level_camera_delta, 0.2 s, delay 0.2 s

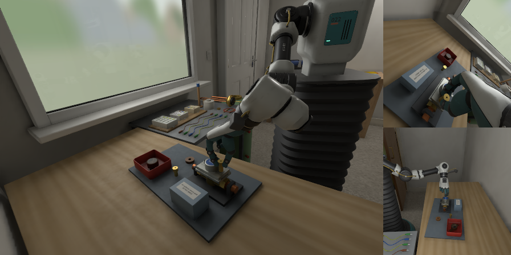R 58 298 422, 0 100 -1, -79 0 61, 9, tips 16 33 124, 24 55 125, 7 59 124, -10 43 55, -22 42 51. Base. Camera 412, -3 40 92, 100 8 0

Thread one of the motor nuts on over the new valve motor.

R502500501501513500505t500497500i500504500m500504500r500500500l500500500 B500500500
